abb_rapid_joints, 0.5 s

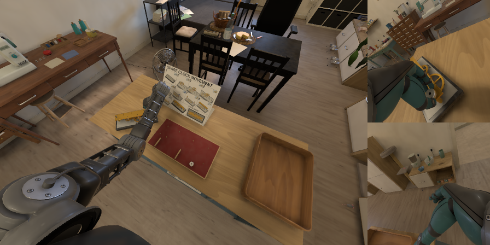R joints -56 11 68 144 54 -58 86, 254 -553 293, 78 25 -57, 9 -95 -29, 96, tips 15 -12 123, 21 106 124, 4 106 125, -13 107 122. L joints 32 15 12 64 -31 -109 100, 516 541 94, 0 0 -100, 60 -80 0, 21, tips 15 -29 125, 24 -64 126, 7 -64 126, -10 -40 66. Torso joints 417. Base. Head 36 59. Camera 215 40 786, 42 31 -85, 59 -81 0
T_ROB_R: MoveAbsJ [-55.9,10.5,68.4,143.8,54.4,-58.0,86.4], vmax, fine, tool0;
T_ROB_R: g_MoveTo 96.0;
T_ROB_R: Set_thumb [14.9,-12.0,123.1];
T_ROB_R: Set_index [21.1,105.6,124.2];
T_ROB_R: Set_middle [3.9,106.3,125.3];
T_ROB_R: Set_ring [-12.6,106.7,121.6];
T_ROB_L: MoveAbsJ [32.1,15.2,12.0,64.5,-30.9,-108.8,100.0], vmax, fine, tool0;
T_ROB_L: g_MoveTo 20.7;
T_ROB_L: Set_thumb [15.0,-28.5,124.8];
T_ROB_L: Set_index [24.2,-64.0,126.1];
T_ROB_L: Set_middle [6.6,-64.4,126.2];
T_ROB_L: Set_ring [-9.8,-40.4,65.9];
Set_torso [417.1];
Set_base [0.0,0.0,0.0];
Set_head [36.0,58.7];

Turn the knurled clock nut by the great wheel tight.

T_ROB_R: MoveAbsJ [-55.8,10.5,68.3,143.8,54.3,-57.9,86.4], vmax, fine, tool0;
T_ROB_L: MoveAbsJ [13.7,22.6,8.5,87.4,-13.9,-90.0,65.7], vmax, fine, tool0;
T_ROB_L: g_MoveTo 3.4;
T_ROB_L: Set_thumb [16.3,-46.4,119.1];
T_ROB_L: Set_index [22.2,-55.2,122.8];
T_ROB_L: Set_middle [5.5,-55.1,121.9];
T_ROB_L: Set_ring [-9.8,-40.4,62.9];
